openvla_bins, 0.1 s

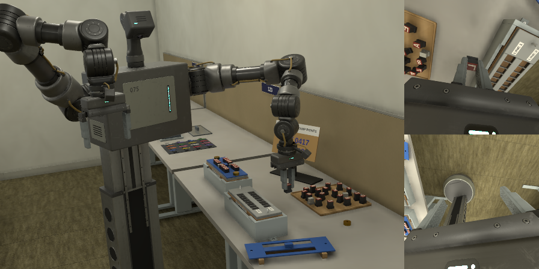R -257 12 1272, 6 96 26, -79 21 -58, 110. L 304 180 1648, 7 97 25, -90 17 -41, 18. Base. Camera 750, -6 -96 -26

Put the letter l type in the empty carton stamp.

128 128 128 128 128 128 255 115 130 119 127 133 130 24 128 128 128
